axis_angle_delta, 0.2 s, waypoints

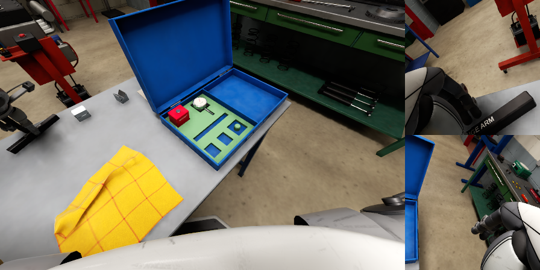R 467 -486 1218, 0 0 -100, 100 0 0, 104, tips 9 -10 133, 25 112 135, 7 113 135, -11 113 131. L 535 542 846, 0 0 -100, -48 -88 0, 28, tips 15 -29 134, 25 -73 135, 7 -73 135, -11 -44 71. Base. Head -8 54. Camera 126 -10 1270, 58 -8 -81, -14 -99 0

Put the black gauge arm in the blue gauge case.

right position: 0.0 0.0 0.0; thumb: 0.0 0.0 0.0; index: 0.0 0.0 0.0
left position: 0.0 0.0 -0.2; rotation: -0.05 -0.94 -0.34 0.1; gripper: 2.7; thumb: 0.0 0.1 0.0; index: 0.0 0.0 0.0; ring: 0.0 0.0 -0.1
base: 0.0 0.0 0.0
head: -0.1 -0.1
